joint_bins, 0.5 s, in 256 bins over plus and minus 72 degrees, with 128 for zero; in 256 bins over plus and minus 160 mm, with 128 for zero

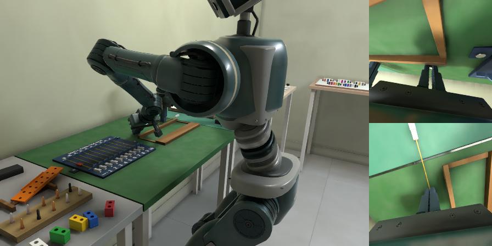R joints 66 52 -74 89 -105 87 128, 495 -309 12, 0 -1 -100, -100 5 0, 1. L joints 97 -2 -128 97 33 -50 -70, 490 -99 16, 64 -32 -70, 44 90 0, 8. Torso joints 348. Base. Camera -275 868 446, 46 -83 -30, -87 -50 4

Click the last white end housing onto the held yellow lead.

128 128 128 128 128 128 128 1 139 124 137 128 155 116 125 0 128 128 128 128
